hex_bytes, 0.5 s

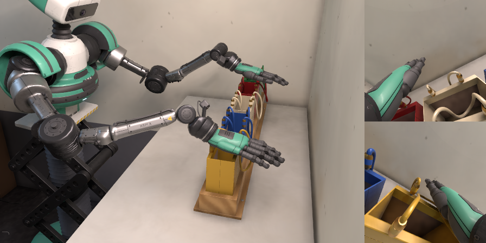R 167 516 809, 32 95 -1, 90 -31 -31, 29, tips 55 104 74, 27 144 96, 4 153 102, -18 145 97, -40 123 85. L 283 456 1209, 28 94 -20, -92 32 21, 29, tips 55 -104 74, 27 -143 97, 4 -153 102, -17 -145 97, -40 -123 85. Base. Camera 641, 0 42 91, 100 1 0

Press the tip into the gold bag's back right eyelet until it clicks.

7FF7B67EE800800800B218008008008008008008008008008008008008008008005AE8037A5800800800B0D800800800800800800800800800800800800800800800800800800
